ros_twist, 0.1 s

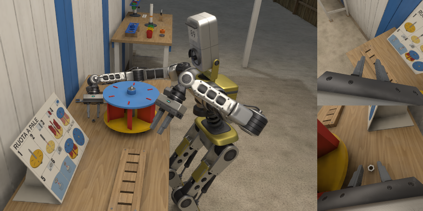R 591 -217 884, 17 69 -71, 97 -24 0, 40. L 454 376 1161, 60 23 -77, 36 -93 0, 30. Base. Camera 802 1195 1766, -34 -80 -50, -93 36 6

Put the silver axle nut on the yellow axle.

right_twist: {linear: {x: 0.002, y: 0.012, z: -0.053}, angular: {x: 0.00, y: 0.00, z: 0.00}}
right_gripper: {position: 0.040}
left_twist: {linear: {x: 0.000, y: 0.000, z: 0.000}, angular: {x: 0.00, y: 0.00, z: 0.00}}
left_gripper: {position: 0.030}
cmd_vel: {linear: {x: 0.000, y: 0.000}, angular: {z: 0.00}}
